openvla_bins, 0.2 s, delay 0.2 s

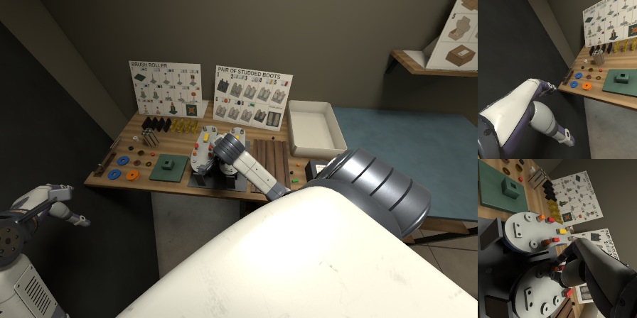R -62 -21 677, 21 35 91, -61 -68 40, 2, tips 16 34 125, 16 59 126, 7 44 67, -10 42 60, -22 41 54. L -437 126 426, -5 41 91, 69 67 -27, 96, tips 15 12 123, 21 -106 124, 4 -106 125, -13 -107 122, -28 -104 102. Base. Head -40 54. Camera 672, 0 -58 -81

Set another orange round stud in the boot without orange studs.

128 128 128 128 128 128 38 127 125 128 127 131 128 128 127 131 128 127 130 128 128 130 128 128 128 128 128 128 255 128 128 128 128 128 128 128 128 128 128 128 128 128 128 128 128 128 128 128 128
